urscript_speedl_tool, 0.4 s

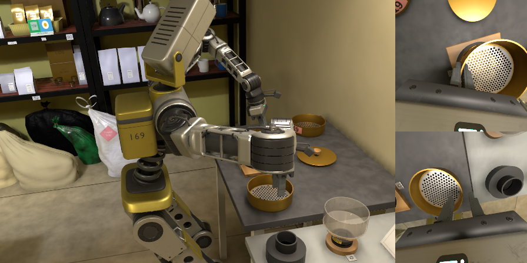R 211 668 914, 0 100 1, 16 1 -99, 34. L 234 659 1300, 26 96 -10, -32 -1 -95, 4. Base. Camera 1566, -3 45 89, 100 6 0

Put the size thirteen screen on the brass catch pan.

speedl(in_tool([0.000, 0.000, 0.000, 0.00, 0.00, 0.00]), a=5) # right
rq_move(175) # right
speedl(in_tool([-0.009, -0.002, 0.029, 0.00, 0.00, 0.00]), a=5) # left
rq_move(255) # left
set_base([0.000, 0.000, 0.000])
